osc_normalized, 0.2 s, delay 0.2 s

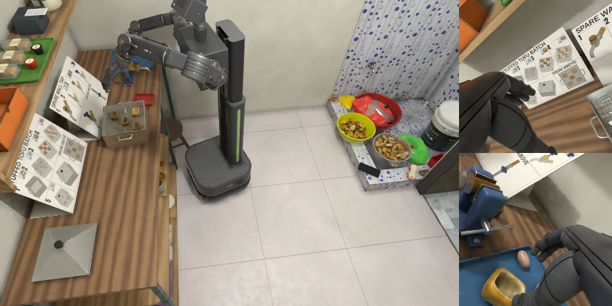R 378 -594 79, 20 7 -98, 93 29 21, 54, tips 13 6 105, 20 73 106, 5 72 105, -8 33 56, -18 33 50. L 488 140 436, 0 0 -100, -100 0 0, 81, tips 13 10 103, 18 -89 104, 3 -90 105, -11 -90 102, -24 -88 86. Base. Camera 476 1242 1266, -25 -55 -80, -91 42 0

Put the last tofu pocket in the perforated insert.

[0.000, 0.000, 0.000, 0.000, 0.000, 0.000, -0.33, 0.000, 0.000, 0.000, 0.000, 0.000, 0.000, 0.000, 0.000, 0.000, 0.000, 0.000, 0.000, 0.000, 0.000, 0.000, 0.000, 0.000, 0.000, 0.000, 0.000, 0.000, -1.00, 0.000, 0.000, 0.000, 0.000, 0.000, 0.000, 0.000, 0.000, 0.000, 0.000, 0.000, 0.000, 0.000, 0.000, 0.000, 0.000, 0.000, 0.000]
